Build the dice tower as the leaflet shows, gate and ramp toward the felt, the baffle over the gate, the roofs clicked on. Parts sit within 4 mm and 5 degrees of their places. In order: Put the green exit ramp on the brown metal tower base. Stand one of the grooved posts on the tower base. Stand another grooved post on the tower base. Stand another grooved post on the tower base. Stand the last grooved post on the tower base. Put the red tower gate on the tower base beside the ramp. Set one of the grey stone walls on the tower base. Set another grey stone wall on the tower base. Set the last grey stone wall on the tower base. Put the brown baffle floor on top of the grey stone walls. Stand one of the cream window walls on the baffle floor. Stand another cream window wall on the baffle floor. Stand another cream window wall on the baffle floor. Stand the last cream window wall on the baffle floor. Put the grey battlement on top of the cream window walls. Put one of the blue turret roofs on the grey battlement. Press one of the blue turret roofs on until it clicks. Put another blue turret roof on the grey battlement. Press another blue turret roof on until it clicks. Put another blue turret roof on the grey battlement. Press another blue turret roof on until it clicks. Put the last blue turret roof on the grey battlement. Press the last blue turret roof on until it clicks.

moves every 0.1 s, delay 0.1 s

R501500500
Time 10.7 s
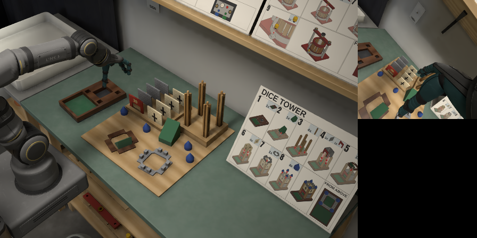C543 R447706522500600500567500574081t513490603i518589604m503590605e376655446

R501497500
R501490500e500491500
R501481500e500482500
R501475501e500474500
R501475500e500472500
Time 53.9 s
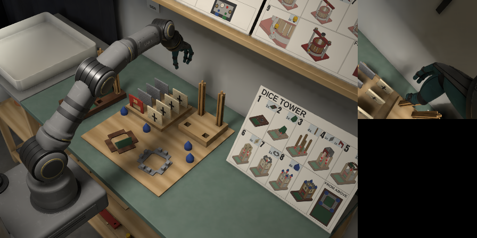C543 R510718553499600500569501573036t512515605i520563606m505564605e447669469

R541516481501499499500
R527515488
R515514493
R506510497
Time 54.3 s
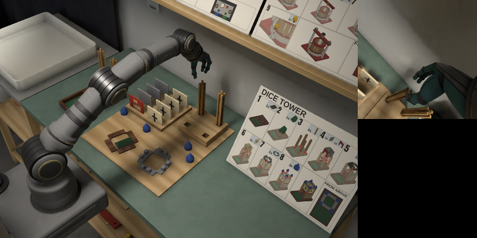C543 R521723548499600500568500573036t512515605i520563606m505564605e453674468

hold
hold
hold
hold
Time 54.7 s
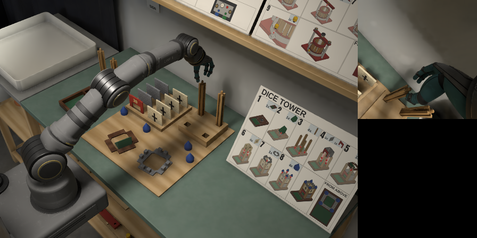C543 R521724547500600500568500573036t512515605i520563606m505564605e453675468

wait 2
R500509499500499499500t500504500i500496500m500496500
R500519499499498499500t501505500i499497500m500498500
R500531499t500502500i500497500
R500536500t500503500i500497500m500499500
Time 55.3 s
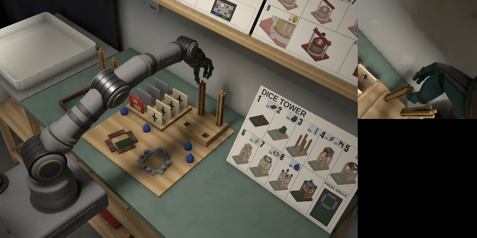C543 R521730547501600499567500574030t513518605i520560606m505561605e453675468

R500533500t500508498i500495499m500496499
R500525500t500502500i500499500m500499500
R500515499t500499500i500501500m500499500
hold
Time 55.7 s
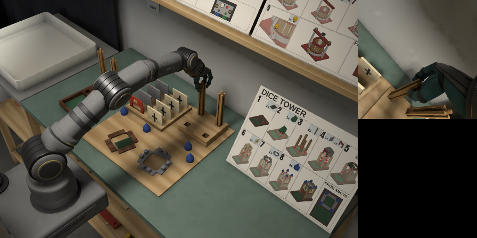C543 R521738547500600499567500574025t513521604i520558605m505559605e454677468

hold
R500500500i500501500
R500500500
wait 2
Rt501506500i498496500m498496501
Rt501508500i498492499m498493498
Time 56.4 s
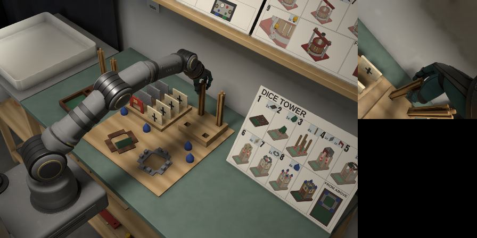C543 R521739547501600499567500574023t513522604i519557605m504557605e454677468

Rt501508500i499492498m498492497
Rt501509499i500492498m500492497
Rt500511498i500492497m500493497
Rt500513497i499492497m501493497
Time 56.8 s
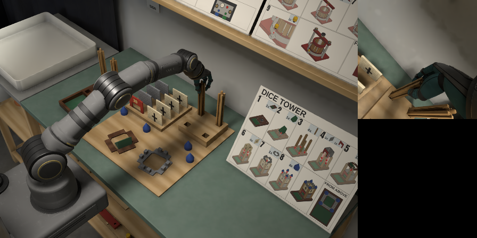C543 R521739547501600499567500574014t513525605i519552604m503551603e454677468

Rt499514497i499492497m500492496
hold
Rt498514496
hold
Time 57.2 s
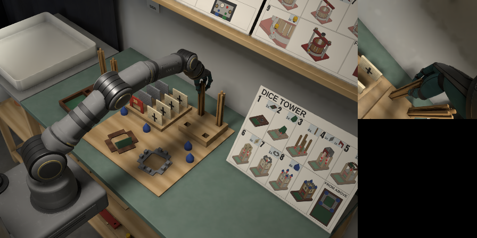C543 R521739547500600499567500574013t512526605i519551604m503551602e454677468

hold
R500492500
R500483500
R500470500
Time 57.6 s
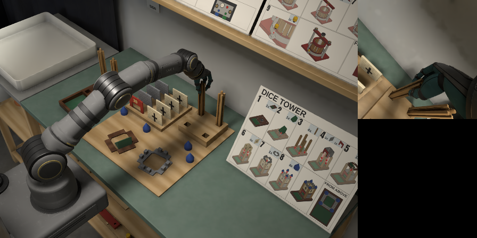C543 R521736547500600499567500574013t511526605i519551604m503551602e454677468

R499462499
R493460500
R483462502e490483494
R466465506500501501500e482474493
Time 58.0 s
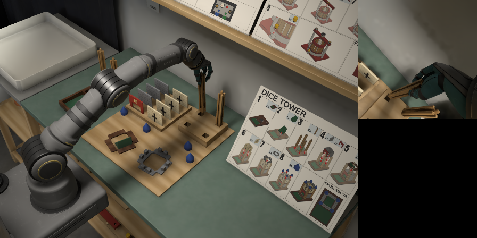C543 R519725548501600500567500574013t511526605i519551604m503550602e452673467

R451466509e474468492
R437468513500502501500e466464493
R428471515500502501500
R424476517500502502500
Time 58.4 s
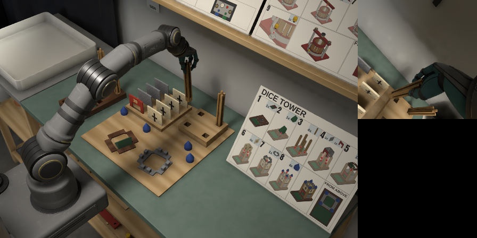C543 R501715551500600500568500573013t511525605i519551604m503550602e443662465

R422481518499502502500
R422487520499502502500
R421492522499502502500
R422497524500502502500
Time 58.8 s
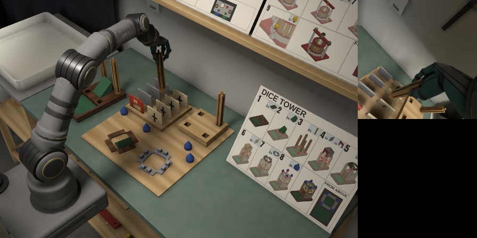C543 R476710558498600499570502572013t511525605i519551604m503550602e431656465

R422500525500503502500
R423505526500503502500
R423508526499502502500
R424513527499502502500
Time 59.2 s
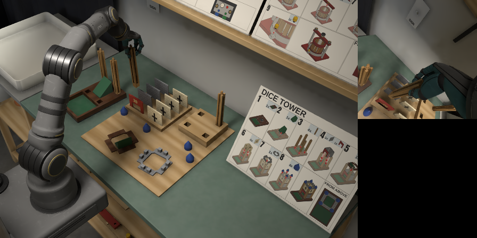C543 R451711566496600499572503569013t511525605i519551604m503550602e423655469

R425516528500502502500
R426521529500502502500
R428524530500502502500
R432528530
